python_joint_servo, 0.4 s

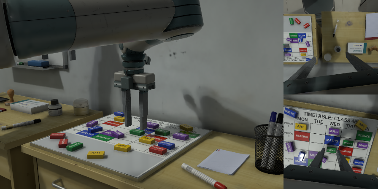R joints 98 42 -108 95 94 -76 -120, 645 -272 794, 1 0 -100, -15 -99 0, 50. L joints 106 17 -94 65 103 -97 48, 723 107 993, 0 0 -100, 0 100 0, 128. Torso joints 577. Base. Camera -201 -762 1107, 86 47 -22, 48 -88 -3
right.servo_j([1.715, 0.739, -1.891, 1.656, 1.649, -1.334, -2.099])
right.gripper.move(0.050)
left.servo_j([1.849, 0.301, -1.637, 1.140, 1.804, -1.696, 0.846])
left.gripper.move(0.128)
torso.move(0.577)
base.move(0.000, 0.000, 0.000)

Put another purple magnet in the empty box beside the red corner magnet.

right.servo_j([1.742, 0.724, -1.911, 1.796, 1.644, -1.316, -1.661])
right.gripper.move(0.056)
left.servo_j([1.850, 0.300, -1.637, 1.138, 1.804, -1.697, 0.845])
